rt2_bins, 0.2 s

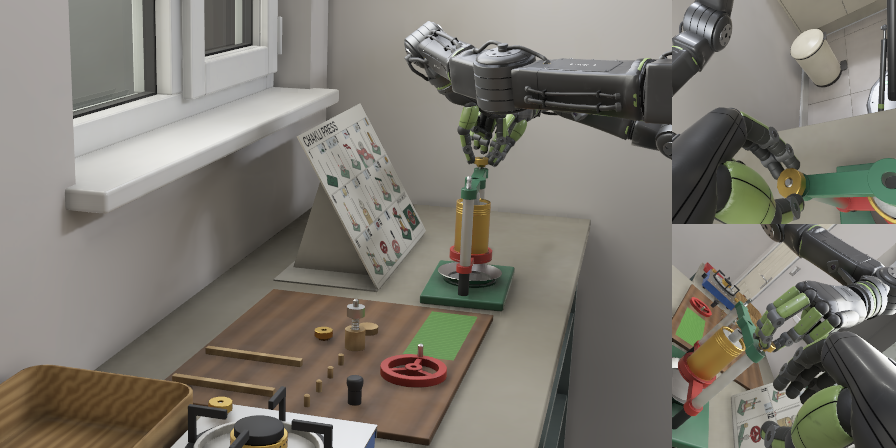R 554 -134 208, 11 59 -80, -15 80 58, 30, tips 15 25 124, 21 69 125, 4 70 125, -12 70 122, -28 72 109. L 520 -27 223, 0 0 -100, 68 74 0, 19, tips 13 -29 124, 24 -62 126, 6 -63 125, -10 -43 56, -22 -42 51. Base. Camera -394 1657 588, 57 -78 -25, -80 -60 2

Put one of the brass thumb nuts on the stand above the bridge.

0 128 128 128 128 128 128 174 128 128 128 128 128 128 128 128 128 128 128 128 128 128 128 128 128 127 127 128 130 242 127 134 129 129 122 130 128 126 129 128 128 128 128 128 128 128 128 128
